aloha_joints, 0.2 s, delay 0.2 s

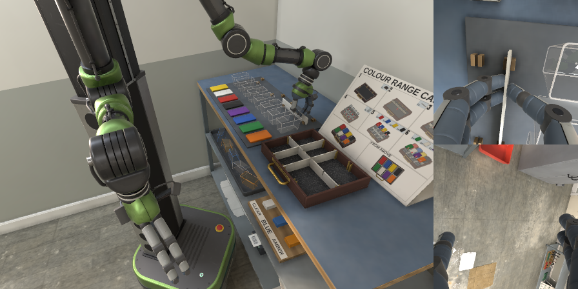R joints 47 -23 126 -2 -109 -13, 294 -426 174, 46 -31 -83, 69 -47 56, 126, tips 0 -75 146, 12 74 147, -12 74 147. L joints 24 21 57 8 -111 14, 499 395 45, 8 6 -99, -79 -60 -10, 0, tips 0 8 144, 12 -7 146, -12 -7 146. Torso joints 816. Base. Camera 513 -628 643, -31 73 -60, 94 33 -9
[0.419, 0.366, 1.001, 0.139, -1.943, 0.242, 0.00, 0.000, 0.008, 0.144, 0.012, -0.007, 0.146, -0.012, -0.007, 0.146, 0.816, -0.398, 2.199, -0.027, -1.905, -0.227, 1.00, 0.000, -0.075, 0.146, 0.012, 0.074, 0.147, -0.012, 0.074, 0.147, 0.816, 0.000, 0.000, 0.000]

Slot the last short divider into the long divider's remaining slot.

[0.396, 0.188, 1.377, 0.105, -1.934, 0.270, 0.00, 0.000, -0.007, 0.137, 0.012, 0.005, 0.141, -0.012, 0.003, 0.141, 0.817, -0.398, 2.199, -0.027, -1.905, -0.228, 1.00, 0.000, -0.075, 0.146, 0.012, 0.074, 0.147, -0.012, 0.074, 0.147, 0.816, 0.000, 0.000, 0.000]
